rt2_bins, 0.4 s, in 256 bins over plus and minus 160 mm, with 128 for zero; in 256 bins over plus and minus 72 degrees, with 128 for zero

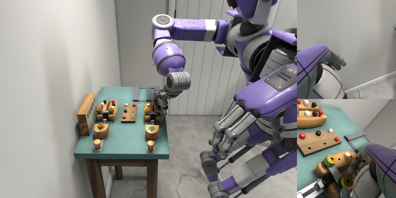R 396 -32 53, 0 0 -100, 42 -91 0, 13, tips 17 27 106, 18 66 108, 6 44 64, -10 43 57. L 269 441 332, 0 0 -100, -98 -18 0, 96, tips 15 12 123, 21 -106 124, 4 -106 125, -13 -107 122. Base. Camera 438 709 573, 1 -85 -52, -100 -1 0

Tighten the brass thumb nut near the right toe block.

0 131 127 128 128 128 209 223 128 129 128 128 128 128 128 128 133 128 127 133 128 128 128 128 128 128 0 128 128 128 128 128 128 128 128 128 128 128 128 128 128 128
